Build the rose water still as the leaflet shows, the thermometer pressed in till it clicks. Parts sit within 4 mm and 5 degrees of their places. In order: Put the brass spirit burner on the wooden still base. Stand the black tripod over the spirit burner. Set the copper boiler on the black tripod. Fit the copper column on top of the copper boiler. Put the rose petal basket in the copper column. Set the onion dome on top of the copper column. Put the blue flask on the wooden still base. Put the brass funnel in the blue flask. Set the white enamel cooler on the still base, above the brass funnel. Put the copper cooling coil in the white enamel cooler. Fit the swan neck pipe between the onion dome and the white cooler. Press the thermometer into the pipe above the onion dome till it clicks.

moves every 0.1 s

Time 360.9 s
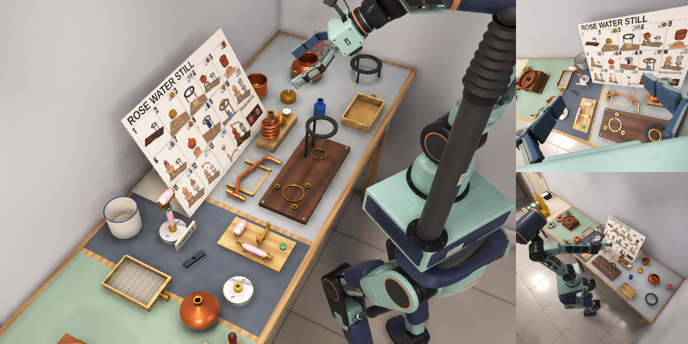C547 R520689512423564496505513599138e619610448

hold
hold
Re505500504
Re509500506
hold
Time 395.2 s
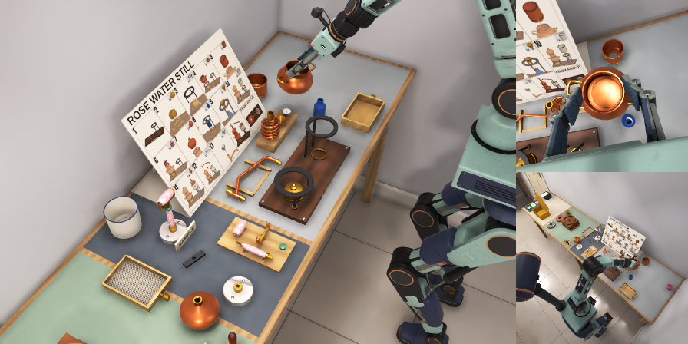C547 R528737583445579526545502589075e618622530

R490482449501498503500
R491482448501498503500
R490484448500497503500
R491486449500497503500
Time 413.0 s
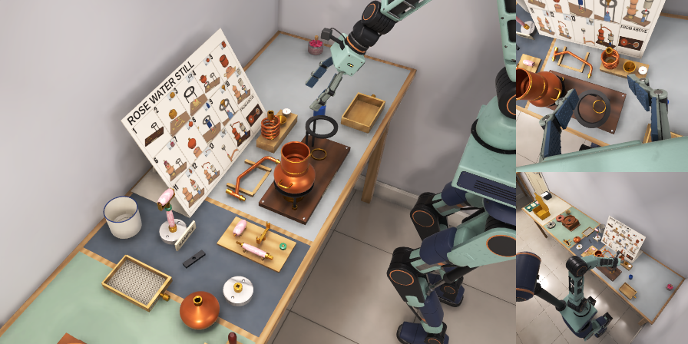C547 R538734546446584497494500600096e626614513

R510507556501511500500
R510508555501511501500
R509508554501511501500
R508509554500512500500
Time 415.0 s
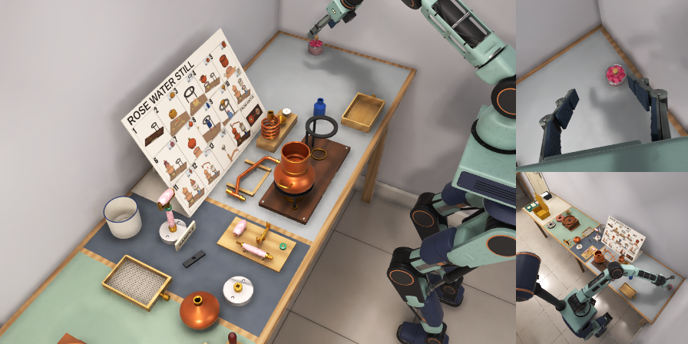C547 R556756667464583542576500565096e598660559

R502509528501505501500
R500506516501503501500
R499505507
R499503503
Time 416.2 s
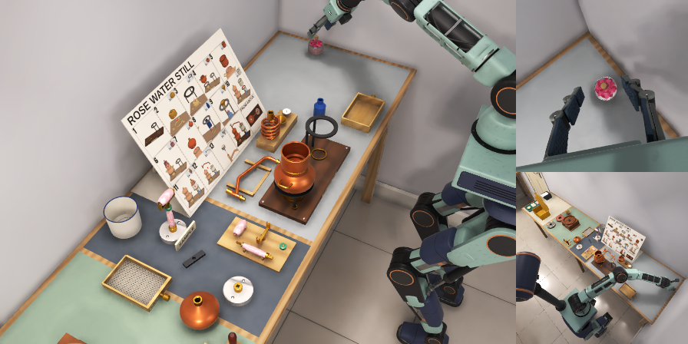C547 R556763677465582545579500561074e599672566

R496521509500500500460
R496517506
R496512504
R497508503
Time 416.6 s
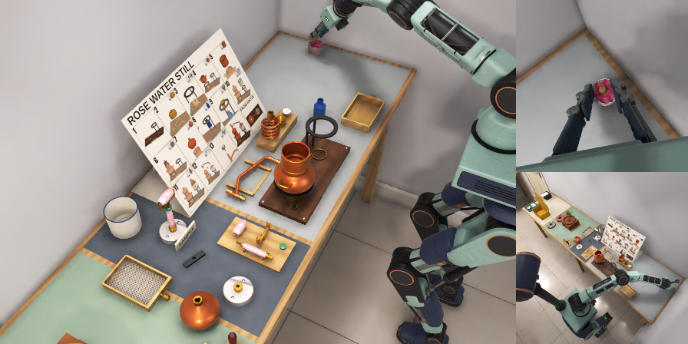C547 R554771680465582545579500561034e599680569

R499504502
hold
hold
hold
R500500500500500500473
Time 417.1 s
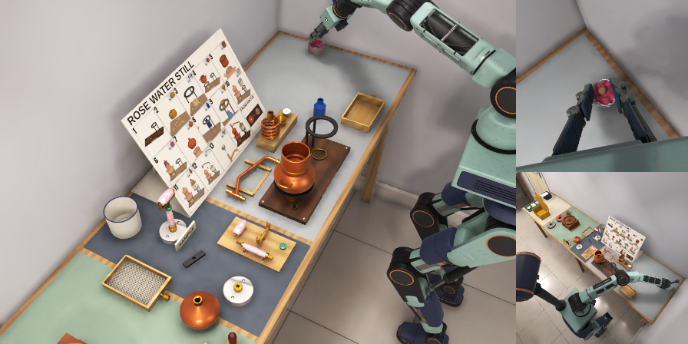C547 R554771680465582545579500561034e599681570

hold
hold
hold
hold
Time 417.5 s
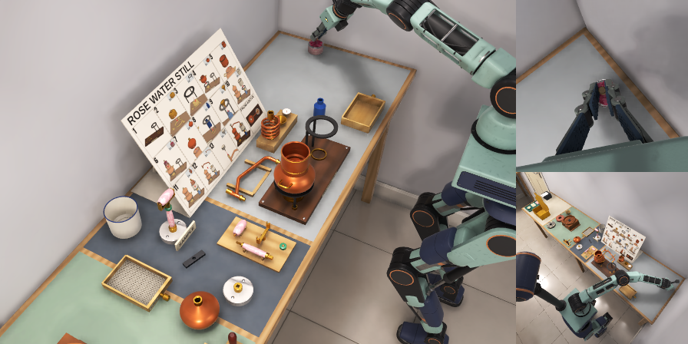C547 R554771680465582545579500561013e599681570

hold
R500497500
R500493500e497498497
R499490497501499500500
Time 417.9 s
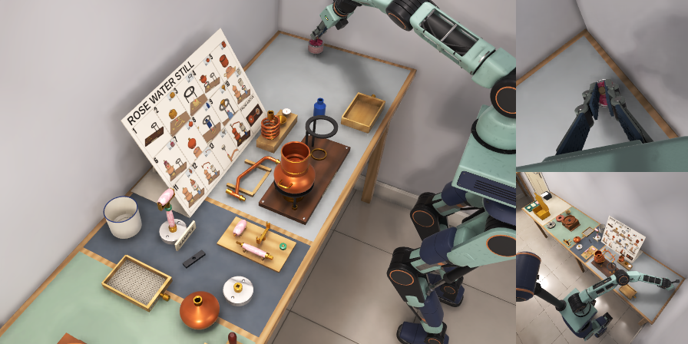C547 R554770680465582545579500561013e599681569

R498490490500498500500
R496488481500497500500
R493485470500495500500
R492483461500493500500
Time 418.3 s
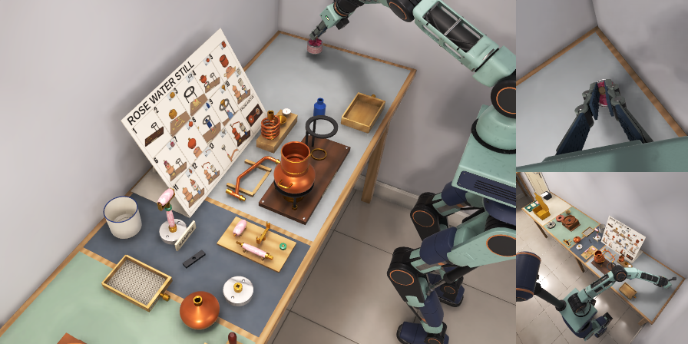C547 R552765672463582544576500565013e597671564

R491482454499492500500
R491480450499491500500
R491480451499490499500
R490479451499490499500
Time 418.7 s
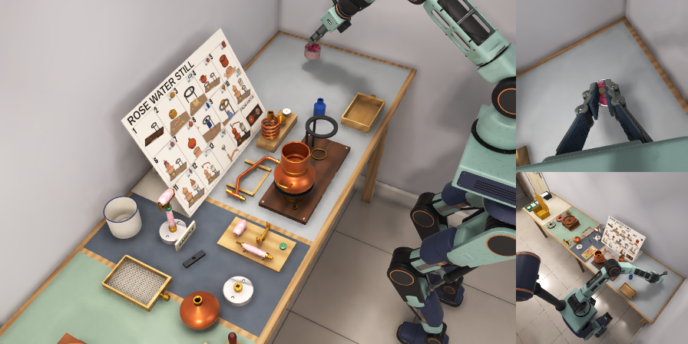C547 R548757652457582539567500574013e598652553

R490478452499490499500
R490478451499489500500e508470473
R491477452499489500500
R492477452499489500500
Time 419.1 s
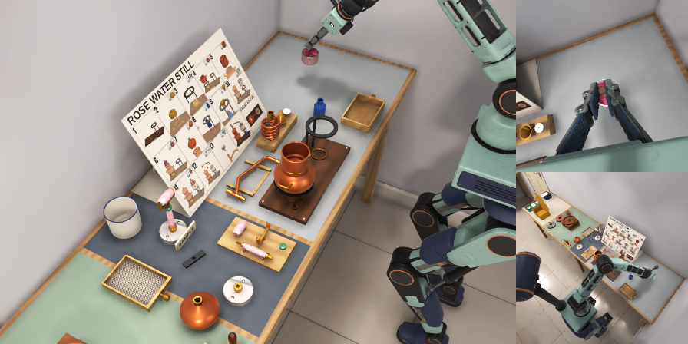C547 R543746628451582531553500585013e602639542

R492476453500489500500
R492475452500489500500
R492474453499489499500
R492474452499487499500
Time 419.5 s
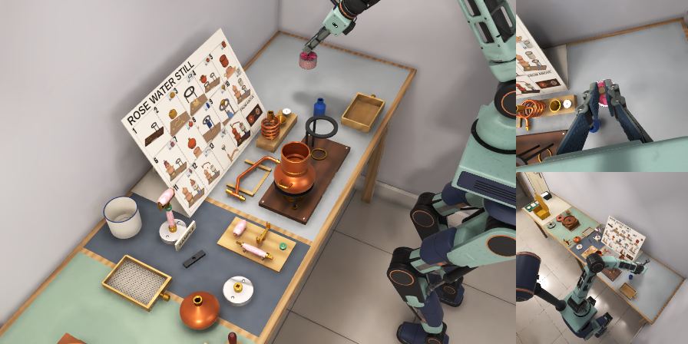C547 R540737610448582524541499591013e609627530

R492474453499487500500
R493475454499488500500
R494476452499488500500
R494478451500487500500
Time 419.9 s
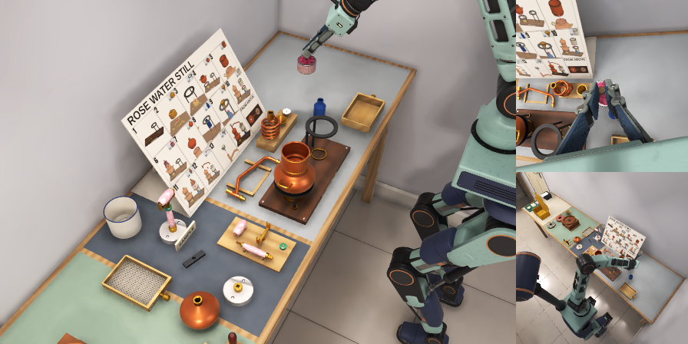C547 R536725586444582512521499598013e618619521

R494481450500487500500
R494484449499488500500
R494486447499488500500
R494489446499488500500
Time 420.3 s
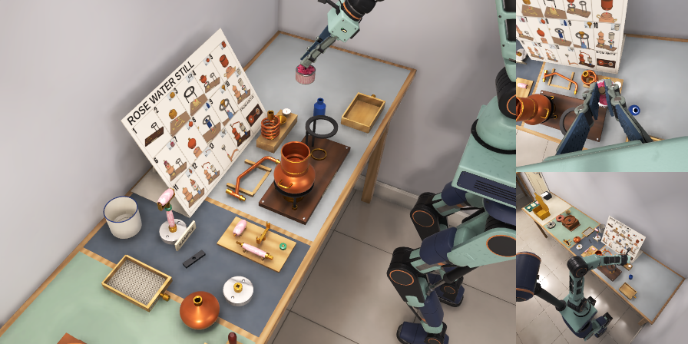C547 R534718564442582502503500600013e627614513

R494493445500489500500
R493496447500490500500
R493498446499490500500
R493499446499491499500
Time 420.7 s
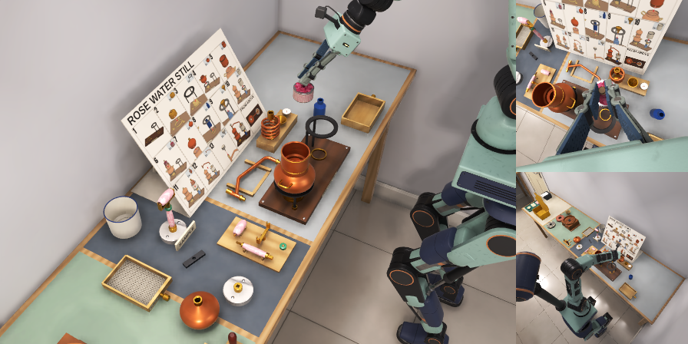C547 R531717541443582493488500599013e633611508

R493500446500492500500
R492502445500492500500
R492503446499492500500
R492504447499492500500
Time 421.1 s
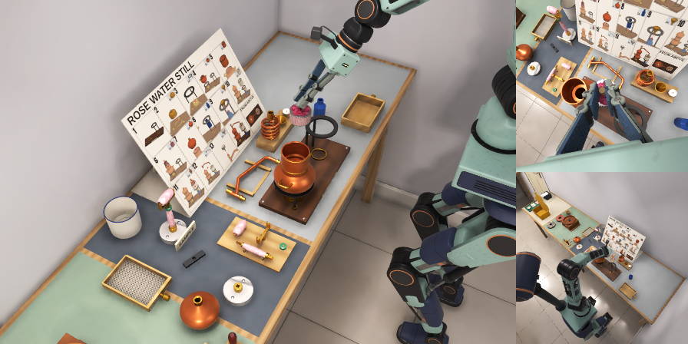C547 R528717520444582487478500597013e635611504

R493505448500492500500
R493505454500494500500
R494506461499495500500
R496507474499496500500
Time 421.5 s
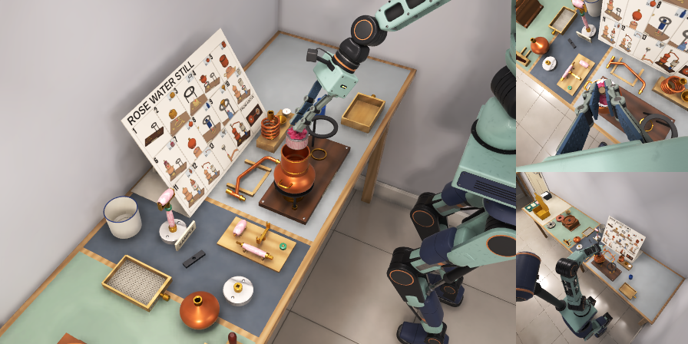C547 R524720499446582482468500595013e633611501

R498508485
R499513494
R500522498
R500524500
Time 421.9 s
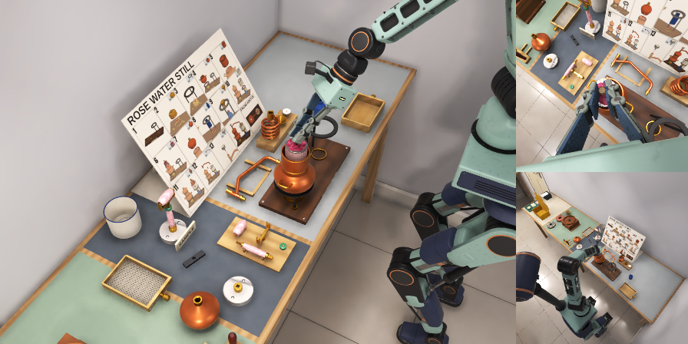C547 R524726496446582481467500594013e628613501

R500519501
R501511501
hold
hold
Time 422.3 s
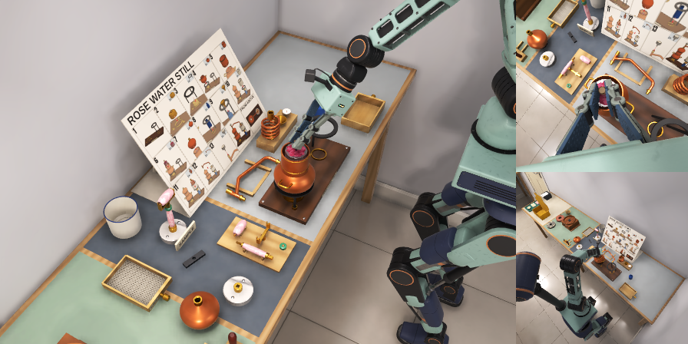C547 R524732496446582481467500594013e625614502

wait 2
R500500500
R499502500
R499503500500499500500
R499504500
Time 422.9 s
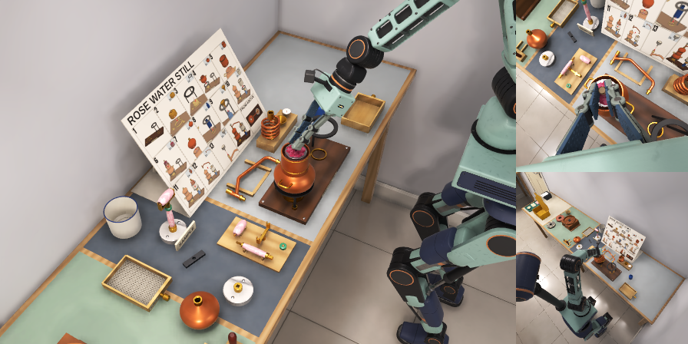C547 R524732496446582481466500594013e624614502

R500505500500499501500e496501499
R500505500
R500505500
R500506501
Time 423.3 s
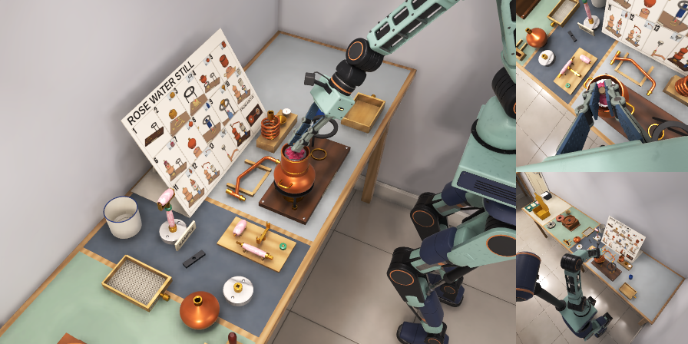C547 R524734496446582480465500594013e622615502

R500506500
R500505500
R500504500
R500504500
